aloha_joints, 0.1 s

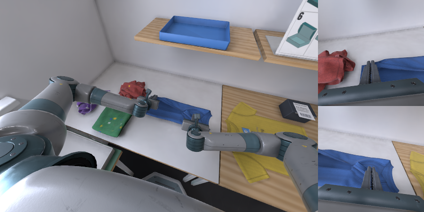R joints 57 25 -104 125 -7 -101 101, 564 -65 814, 85 -1 -53, -1 -100 0, 4. L joints 62 47 -103 120 -6 -73 100, 646 222 811, 85 -1 -53, -1 -100 0, 3. Torso joints 706. Base. Head 18 52. Camera 126 24 1423, 58 19 -79, 31 -95 0
[1.084, 0.822, -1.790, 2.097, -0.098, -1.268, 1.746, 0.03, 0.997, 0.440, -1.807, 2.178, -0.115, -1.760, 1.766, 0.03, 0.706, 0.000, 0.000, 0.000, 0.315, 0.909]

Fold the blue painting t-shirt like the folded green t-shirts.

[1.087, 0.822, -1.789, 2.099, -0.093, -1.270, 1.744, 0.00, 1.001, 0.441, -1.802, 2.181, -0.109, -1.761, 1.763, 0.04, 0.706, 0.000, 0.000, 0.000, 0.315, 0.909]
